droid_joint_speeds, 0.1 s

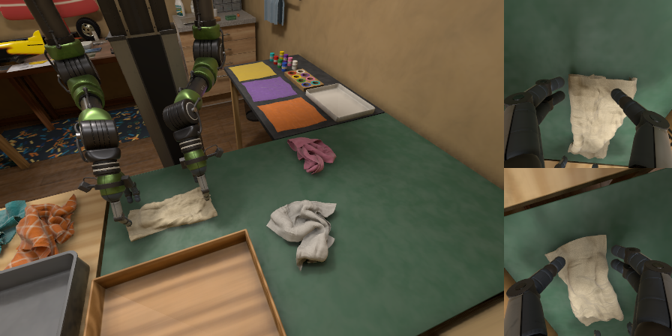R joints -14 -6 94 -18 -52 -151, 484 -149 51, 0 0 -100, -99 14 0, 67, tips 0 -43 146, 12 42 146, -12 42 147. L joints -26 -4 92 -23 -54 -142, 470 71 50, 0 -1 -100, 100 7 0, 68, tips 0 43 146, 12 -42 147, -12 -42 147. Torso joints 737. Base. Camera 986 84 600, -69 21 -70, 32 95 -4

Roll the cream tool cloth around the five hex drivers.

[0.02, -0.01, -0.02, 0.11, 0.08, -0.18, 0.46, 0.000, 0.000, 0.000, 0.000, 0.000, 0.000, 0.000, 0.000, 0.000, -0.01, 0.01, -0.05, -0.02, 0.03, 0.03, 0.45, 0.000, 0.000, 0.000, 0.000, 0.000, 0.000, 0.000, 0.000, 0.000, 0.000, 0.000, 0.000, 0.00]
